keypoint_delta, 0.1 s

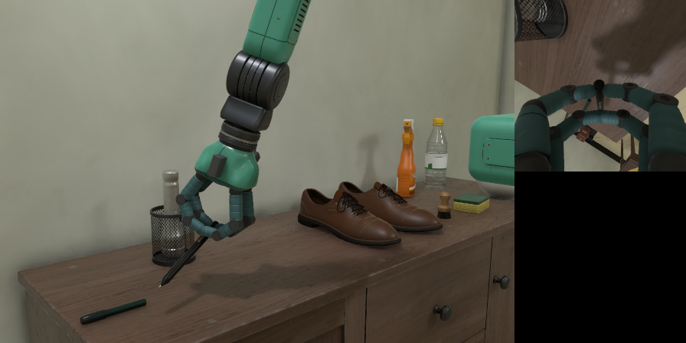R -81 233 764, -33 94 6, 86 32 -39, 6, tips 18 -11 130, 18 10 130, -18 6 129, -18 -5 130. Camera 329, 0 17 98, 100 1 0

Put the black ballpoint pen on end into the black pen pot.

R492477495506499524498496534t500507496i500489494m500491495r500509495
